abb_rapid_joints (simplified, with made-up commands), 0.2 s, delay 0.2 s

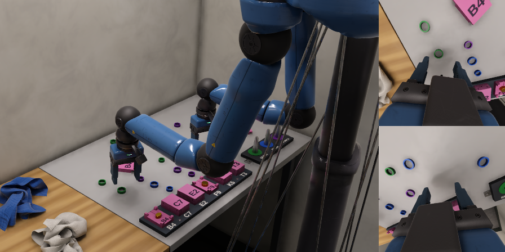R joints 6 -17 115 0 -99 35, 328 -242 60, 0 1 -100, -67 -75 -1, 63. L joints -20 11 86 3 -91 -26, 495 48 61, 8 -9 -99, -73 -68 0, 63. Torso joints 767. Base. Camera -97 1286 966, 27 -85 -46, -94 -33 5
T_ROB_R: MoveAbsJ [6.4,-16.9,115.3,0.5,-98.6,35.3], v10, fine, tool0;
T_ROB_R: g_MoveTo 62.9;
T_ROB_L: MoveAbsJ [-20.5,10.5,86.4,3.1,-90.6,-26.2], v10, fine, tool0;
T_ROB_L: g_MoveTo 62.9;
Set_torso [766.9];
Set_base [0.0,0.0,0.0];

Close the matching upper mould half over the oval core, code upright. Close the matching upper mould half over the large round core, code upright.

T_ROB_R: MoveAbsJ [30.8,-12.1,111.3,0.1,-99.1,18.5], v500, fine, tool0;
T_ROB_L: MoveAbsJ [-26.7,15.7,79.1,-0.5,-85.0,2.7], v200, fine, tool0;
Set_base [0.0,-0.1,0.0];
